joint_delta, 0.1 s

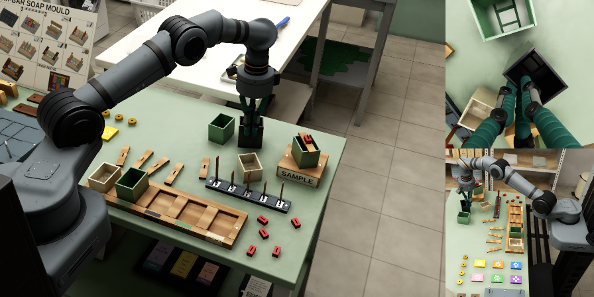R joints -14 41 64 47 -24 83 18, 660 -189 70, -1 0 -100, 93 37 -1, 9. Torso joints 791. Base. Camera -326 -527 847, 71 31 -63, 42 -91 3

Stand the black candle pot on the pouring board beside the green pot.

R521475459502482548483492
